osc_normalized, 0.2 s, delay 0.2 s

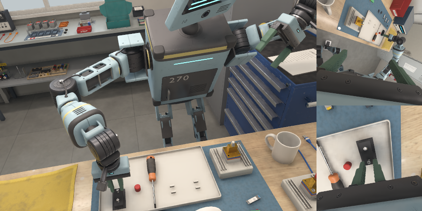R 545 -387 43, 0 0 -100, -4 -100 0, 20. L 403 173 363, 16 -69 -71, 17 -69 70, 110. Base. Camera 1041 -293 740, -78 11 -61, 20 98 -7

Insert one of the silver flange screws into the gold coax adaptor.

[0.000, 0.000, 0.002, 0.000, 0.000, 0.000, 0.64, 0.000, 0.000, 0.000, 0.000, 0.000, 0.000, -1.00, 0.000, 0.000, 0.000]
